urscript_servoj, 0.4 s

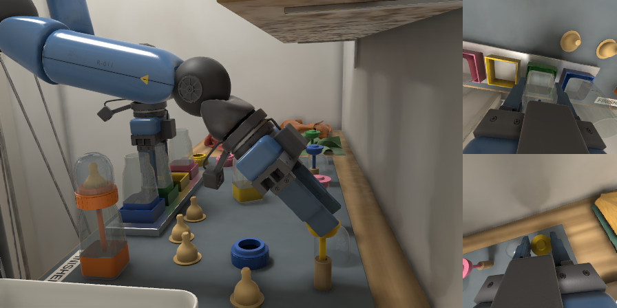R joints 7 27 51 -1 -33 1, 728 -300 112, 69 -9 -72, -14 -99 0, 42. L joints -39 10 82 0 -91 39, 406 -41 80, 1 0 -100, 0 -100 0, 56. Torso joints 821. Base. Camera 700 -764 306, -18 95 -24, 98 17 -5
servoj([0.1278, 0.4677, 0.8817, -0.0111, -0.5812, 0.0160]) # right
rq_move(141) # right
servoj([-0.6727, 0.1658, 1.4270, -0.0078, -1.5912, 0.6743]) # left
rq_move(103) # left
set_torso([0.821])
set_base([0.000, 0.000, 0.0000])

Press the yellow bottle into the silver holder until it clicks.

servoj([0.1276, 0.4689, 0.8784, -0.0123, -0.5786, 0.0169]) # right
rq_move(146) # right
servoj([-0.6688, 0.1693, 1.4291, -0.0018, -1.6030, 0.6617]) # left
rq_move(68) # left
